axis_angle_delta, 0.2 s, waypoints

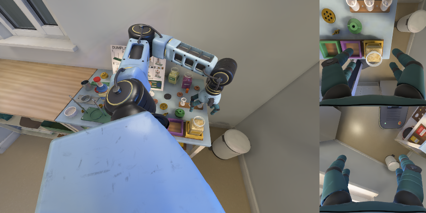R 342 -336 413, 0 0 -100, 0 100 0, 112, tips 19 -66 131, 19 66 131, -19 66 131, -19 -66 131. L 382 278 197, 4 5 -100, 86 -51 1, 85, tips 19 50 131, 19 -50 131, -19 -50 131, -19 50 131. Base. Head 69 54. Camera 78 68 631, 21 55 -81, 93 -36 0

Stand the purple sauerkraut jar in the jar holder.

right position: 0.0 0.0 0.0; thumb: 0.0 0.0 0.0; index: 0.0 0.0 0.0; middle: 0.0 0.0 0.0; ring: 0.0 0.0 0.0
left position: 2.5 6.3 1.1; rotation: 0.82 -0.41 0.41 4.9; gripper: 8.6; thumb: 0.0 0.1 0.0; index: 0.0 0.0 0.0; middle: 0.0 0.0 0.0; ring: 0.0 0.1 0.0
base: 0.0 0.0 0.0
